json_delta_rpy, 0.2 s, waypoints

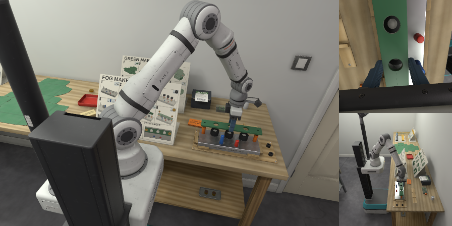R 420 -394 109, 0 0 -100, -100 0 0, 47. Base. Camera -433 -248 734, 81 15 -57, 20 -98 3

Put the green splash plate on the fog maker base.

{"arm": {"position": {"x": 0.1, "y": 0.1, "z": -4.7}, "rotation": {"roll": 0.0, "pitch": -0.1, "yaw": 0.0}, "grip": 0.34}, "base": {"forward": 0.2, "left": 0.0, "turn_left": 0.0}}
